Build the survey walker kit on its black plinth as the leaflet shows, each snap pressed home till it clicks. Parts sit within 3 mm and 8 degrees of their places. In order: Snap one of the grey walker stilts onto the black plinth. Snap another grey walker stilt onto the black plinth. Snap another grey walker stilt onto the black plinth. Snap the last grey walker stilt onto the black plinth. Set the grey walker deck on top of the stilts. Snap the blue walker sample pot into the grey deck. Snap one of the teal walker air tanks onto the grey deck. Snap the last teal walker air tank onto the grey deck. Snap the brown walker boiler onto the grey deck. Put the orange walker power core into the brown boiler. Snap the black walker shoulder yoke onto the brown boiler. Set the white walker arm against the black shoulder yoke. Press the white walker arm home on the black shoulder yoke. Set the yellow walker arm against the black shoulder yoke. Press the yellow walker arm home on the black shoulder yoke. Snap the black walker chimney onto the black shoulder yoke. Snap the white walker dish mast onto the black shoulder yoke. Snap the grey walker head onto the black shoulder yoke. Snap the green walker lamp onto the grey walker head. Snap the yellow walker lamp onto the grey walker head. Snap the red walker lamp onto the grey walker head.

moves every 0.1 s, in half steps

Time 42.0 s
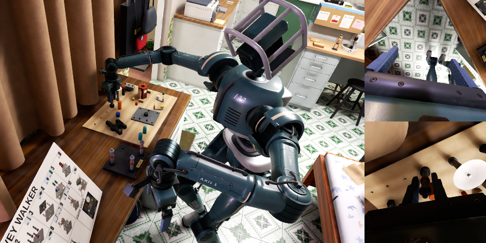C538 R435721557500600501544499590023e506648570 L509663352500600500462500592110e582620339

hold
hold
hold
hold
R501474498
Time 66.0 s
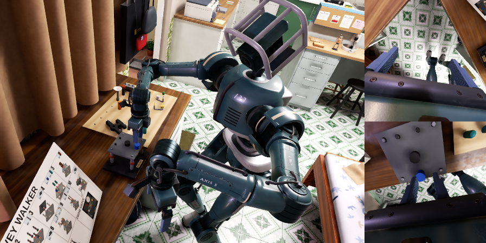C538 R483695458500600501530499595033e487650532 L509663351500600500462500592110e582620339

R499514587
R500530592
R500536592
R499548584
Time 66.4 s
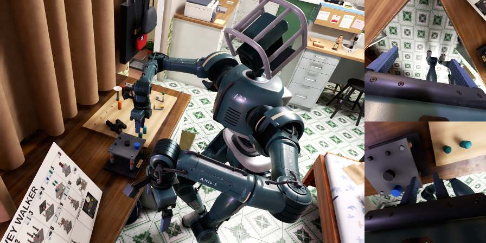C538 R483700477500600500530500595033e493650551 L509663352500600500462500592110e582620339

R499560574503498500500
R499566561
R500562551
R500550538500500500500
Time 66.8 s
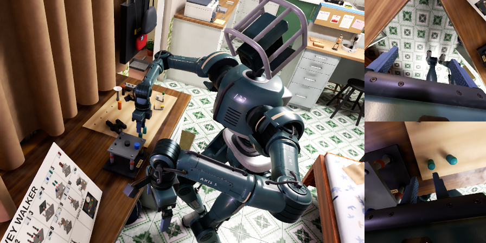C538 R482713491500600501529499596033e501652563 L509663352500600500462500592110e582620339

R500536528
R499520514
R499506504
hold
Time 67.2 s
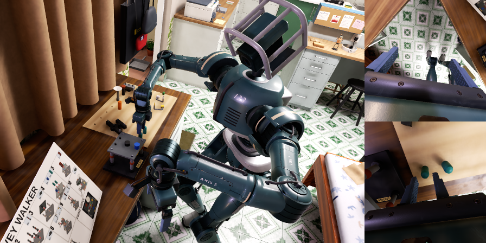C538 R482718495500600501529499596033e503653565 L509663352500600500462500592110e582620339

hold
R501524498
R500548497e498508496
R498550499498500499500e499510494
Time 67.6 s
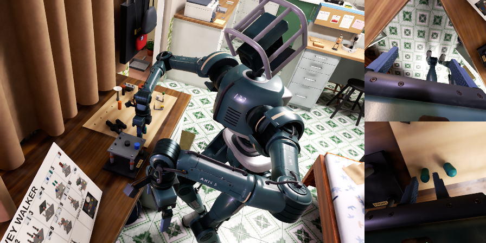C538 R482725495500600501529499596033e503654565 L509663352500600500462500592110e582620339

R497536500
R500520500
hold
hold
R500500500500500500468
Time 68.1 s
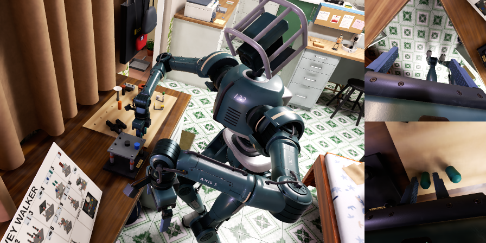C538 R482728495501600501529499596033e503656564 L509663352500600500462500592110e582620339

hold
hold
hold
hold
